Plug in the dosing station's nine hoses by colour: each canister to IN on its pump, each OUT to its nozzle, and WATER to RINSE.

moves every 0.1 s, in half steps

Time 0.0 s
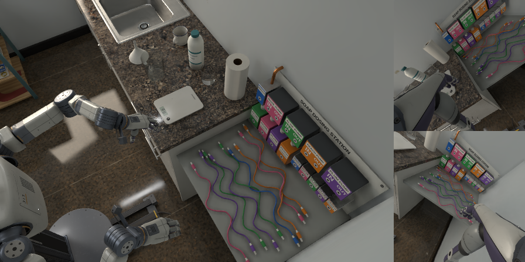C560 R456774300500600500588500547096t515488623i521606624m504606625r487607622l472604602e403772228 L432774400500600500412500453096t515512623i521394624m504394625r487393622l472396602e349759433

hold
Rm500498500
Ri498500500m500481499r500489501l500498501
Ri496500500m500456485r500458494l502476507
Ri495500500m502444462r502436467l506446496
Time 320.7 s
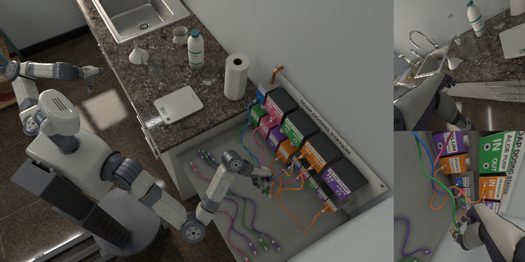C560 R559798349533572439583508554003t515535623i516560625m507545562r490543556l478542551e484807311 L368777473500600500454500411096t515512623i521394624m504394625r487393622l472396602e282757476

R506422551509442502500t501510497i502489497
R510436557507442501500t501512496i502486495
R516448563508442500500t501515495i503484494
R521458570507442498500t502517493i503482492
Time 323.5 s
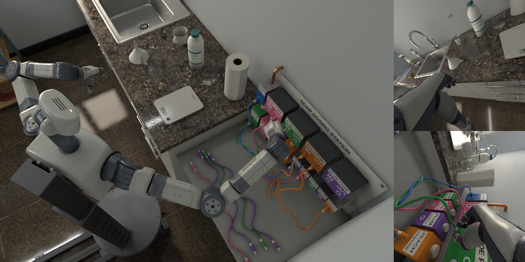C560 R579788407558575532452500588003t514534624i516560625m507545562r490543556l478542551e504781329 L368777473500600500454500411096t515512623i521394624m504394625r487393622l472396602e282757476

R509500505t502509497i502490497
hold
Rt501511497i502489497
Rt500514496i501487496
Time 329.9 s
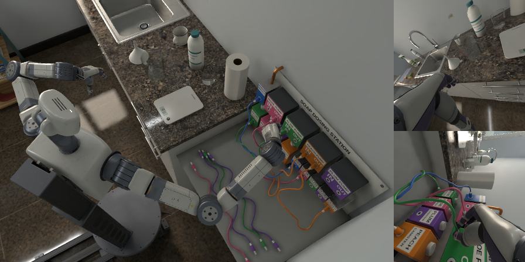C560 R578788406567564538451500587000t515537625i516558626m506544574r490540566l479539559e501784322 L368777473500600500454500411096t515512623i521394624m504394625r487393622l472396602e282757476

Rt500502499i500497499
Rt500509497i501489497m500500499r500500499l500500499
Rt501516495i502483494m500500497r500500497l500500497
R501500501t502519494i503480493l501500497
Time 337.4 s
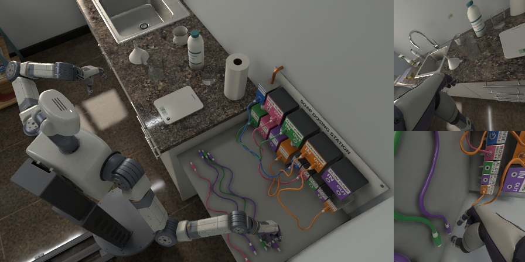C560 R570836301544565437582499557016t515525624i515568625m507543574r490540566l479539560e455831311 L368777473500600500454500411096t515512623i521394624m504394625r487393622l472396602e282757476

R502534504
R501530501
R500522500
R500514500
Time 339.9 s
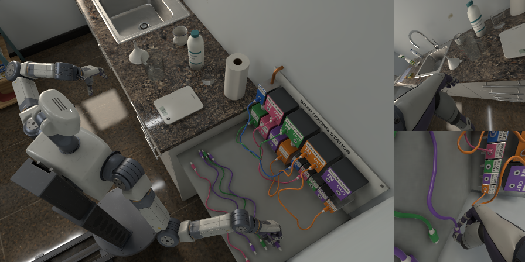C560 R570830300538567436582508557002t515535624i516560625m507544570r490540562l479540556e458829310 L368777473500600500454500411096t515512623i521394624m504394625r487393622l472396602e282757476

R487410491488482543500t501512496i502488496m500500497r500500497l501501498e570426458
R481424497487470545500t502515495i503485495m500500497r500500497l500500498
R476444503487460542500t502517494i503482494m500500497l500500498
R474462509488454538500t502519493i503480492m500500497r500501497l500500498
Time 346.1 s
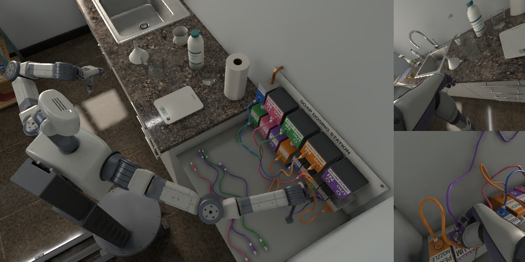C560 R614818342589545494466575557001t514537624i516561626m507545563r490543556l478542551e502780323 L368777473500600500454500411096t515512623i521394624m504394625r487393622l472396602e282757476

R509498505
R510500507
hold
hold
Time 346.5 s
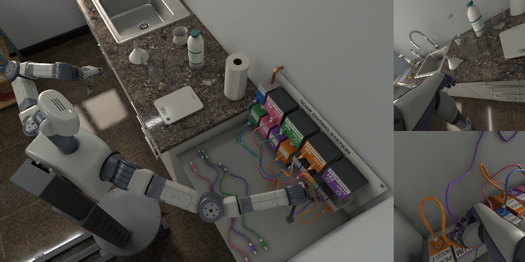C560 R615818342589545494466575557001t514537624i516561626m507545563r490543556l478542551e502780324 L367777473500600500454500411096t515512623i521394624m504394625r487393622l472396602e282757476

hold
R503500503t503524490i504473489m500500501r500500501l500500501
R499500501t502512495i502485494m500500502r500499502
Rt501497500i500499499m499499506r500498505l501499504
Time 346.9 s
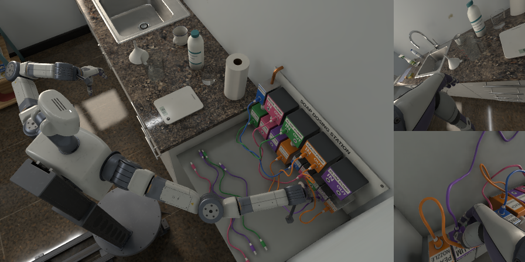C560 R614818342589545494466575556001t514536624i516561626m507545563r490543557l478542552e502780323 L368777473500600500454500411096t515512623i521394624m504394625r487393622l472396602e282757476

Rt501492500i499504499m499499510r500498509l501498505
R494502497501500499500t501492501r500498507
R487502494503500497500t500493501i498504500m500500505l500499504
R482502490503498497500t500495500i499501500m500500502r500500502l500499504
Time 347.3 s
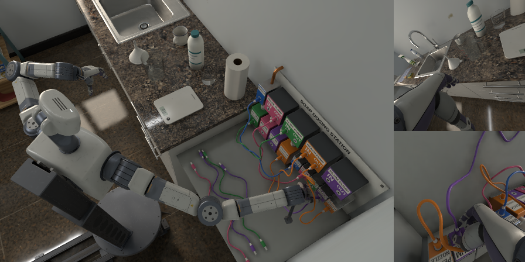C560 R613818342590544495467575557011t515528625i515565625m506544573r490540565l479540557e500781320 L368777473500600500454500411096t515512623i521394624m504394625r487393622l472396602e282757476

R484500491503498497500t500497500l500499505e485504465
R490502493i500499500m500500501l500499505
Rt500499500
Rt500501500
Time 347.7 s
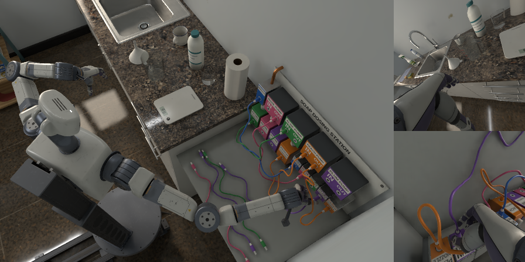C560 R611818340590542496468575558013t515526624i515565625m506543574r490540566l479539563e498782315 L368777473500600500454500411096t515512623i521394624m504394625r487393622l472396602e282757476

Rl501500501
Rt500502500
Rt500502500l500500499
Rl500500498
Rt500505500i501496500l500500497
R497500500499500499500
Rt499505500i500495500
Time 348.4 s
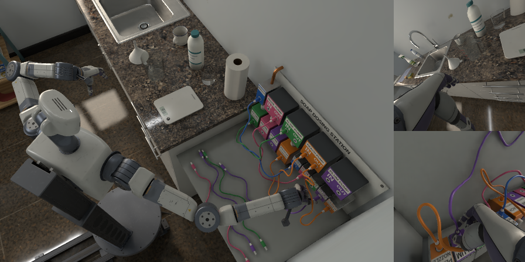C560 R611818340591542496468575557007t515531624i516563625m506543574r490540566l479539561e498782315 L368777473500600500454500411096t515512623i521394624m504394625r487393622l472396602e282757476

Rt500504500i500496500
Rt500504500i500496500
Rt500504500i501495500
Rt500504500i501495500
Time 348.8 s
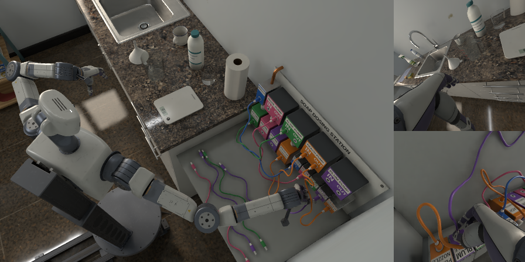C560 R611818340591542496468575557000t515536624i516558626m506543574r490540566l479539560e498782314 L368777473500600500454500411096t515512623i521394624m504394625r487393622l472396602e282757476

R501500501t499504500i500495500
Rt500501499i500498499
Rt500509497i501491497m500500499r500500499l500501498
R506500503t501516495i503484494m500500497r500500497l500500497
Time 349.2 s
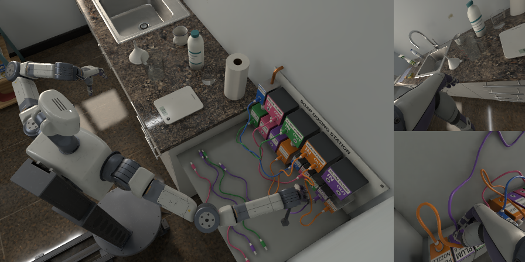C560 R611818340591542496468575557000t516537624i516557626m506544574r490540566l479539560e498782314 L368777473500600500454500411096t515512623i521394624m504394625r487393622l472396602e282757476

R510498507t501519493i503480492l501500497
R513496509m500500497r500500497l501500497
R516496512500500500500m500500497r500500497
R521498513m500500497l500500497
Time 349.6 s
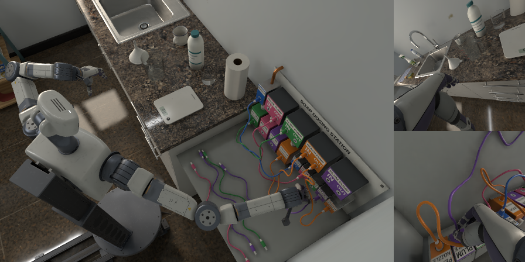C560 R612818340590543495467575557000t517539624i516556626m506544570r490540562l479539556e499780317 L367777472500600500454500411096t515512623i521394624m504394625r487393622l472396602e282757476

R522496514m500500497r500500497l500500498
R522496514t499517494m500500497l500500498
R519498512m500500497r500501497l500501498
R519500512
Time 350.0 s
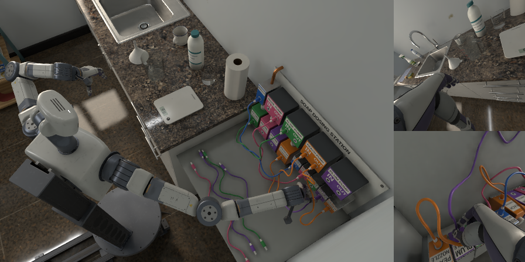C560 R613818342590544495467575557000t519540624i517558626m506544566r490540559l479540554e501779320 L367777472500600500454500411096t515512623i521394624m504394625r487393622l472396602e282757476

Rm500500497r500501498l500501498
hold
Rm500501498r499501498l500501499
hold
hold
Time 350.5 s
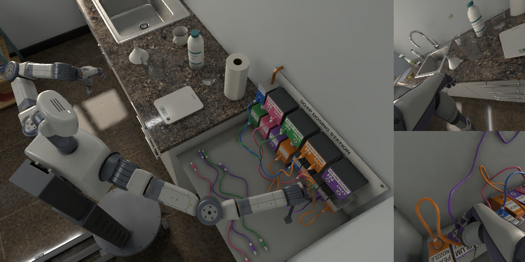C560 R613817342590544494466575556000t520540624i517558626m506545563r490542556l478541551e501779321 L367777472500600500454500411096t515512623i521394624m504394625r487393622l472396602e282757476

R510502504
R503502500
R499506499
R494506497e489500477
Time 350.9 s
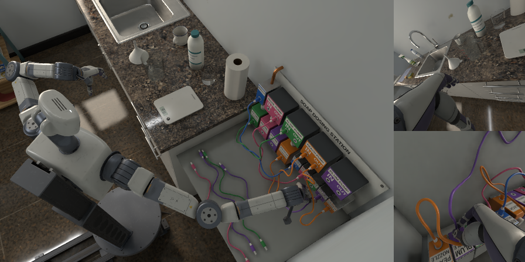C560 R613818341590543495468576557000t519540624i516557626m506545563r490542556l478541551e500779317 L367777473500600500454500411096t515512623i521394624m504394625r487393622l472396602e282757476

R494506497e493498483
hold
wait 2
Rt499514494i503483493r500501500
Rt498503498i501494497m500501503r500500503l501499503
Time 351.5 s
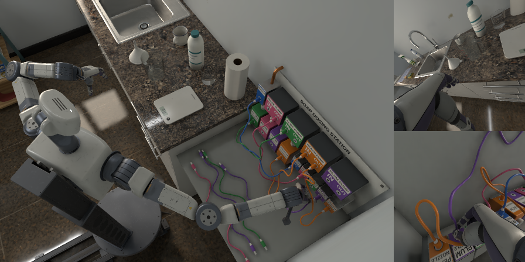C560 R612818341591542495468576557000t518539624i516557626m506545563r490542556l478541551e499779315 L368777473500600500454500411096t515512623i521394624m504394625r487393622l472396602e282757476

Rt498491500i500507499m500497506r500498508
Rt498487500i499511499m500499506l501498507
Rt499486500i499513500r500499504
Rt499491500i499508500m500500502r500500502
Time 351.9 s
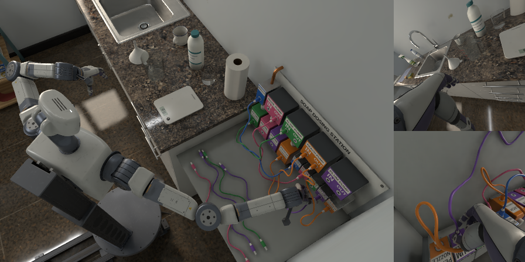C560 R612818341590542495468575557012t515528624i515566625m506543569r490540564l479539558e499779315 L368777473500600500454500411096t515512623i521394624m504394625r487393622l472396602e282757476

Ri500502500m500500502r500500502l500500502
Rm500500502
R492494500501502501500m500500502
R476482500504504504500m500500502
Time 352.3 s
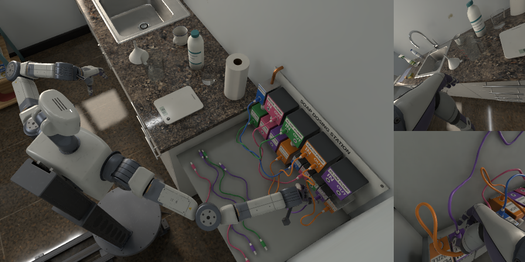C560 R612818341590542495468575557017t515524624i515569625m506543571r490540566l479539559e499779314 L368777473500600500454500411096t515512623i521394624m504394625r487393622l472396602e282757476

R460466494509510508500t500500501m500500502
R448452480515518511500m500500502
R440442468521524516500
R433432458525530520500t501501500
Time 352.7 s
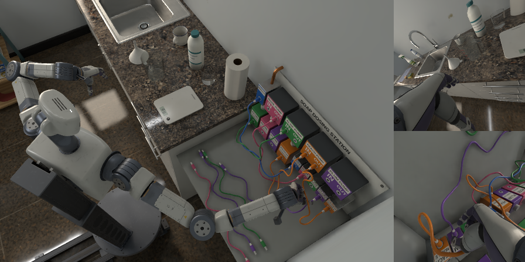C560 R601810337586550490469567568016t515524625i515569625m507543574r490540566l479539560e494785308 L368777473500600500454500411096t515512623i521394624m504394625r487393622l472396602e282757476

R425426455528536522500
R421424453531538525500
R420432466531540528500t500501500
R424448486531538531500
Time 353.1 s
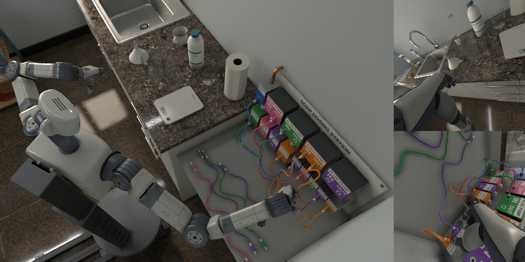C560 R585796329573566482480546587016t515525625i515569625m507543574r490540566l479539560e489790304 L368777473500600500454500411096t515512623i521394624m504394625r487393622l472396602e282757476

R429472514530538532500
R435496546530536535500e495516503
R437512567529536537500e495520506
R438520576528536538500e493524507
